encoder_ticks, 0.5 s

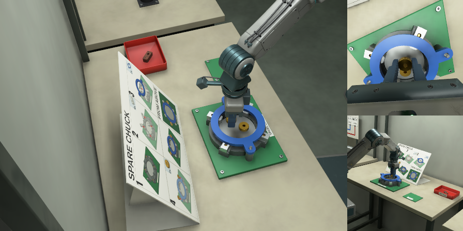R joints 24 42 45 91 -33 61 -143, 611 55 75, 0 0 -100, -12 -99 0, 28. Torso joints 482. Base. Camera 781 741 938, 0 -64 -77, -100 8 -6
2326,2524,2565,3079,1677,2747,418,28,482,0,0,2048

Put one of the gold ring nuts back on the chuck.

2435,2508,2594,3076,1680,2774,250,0,482,0,0,2048
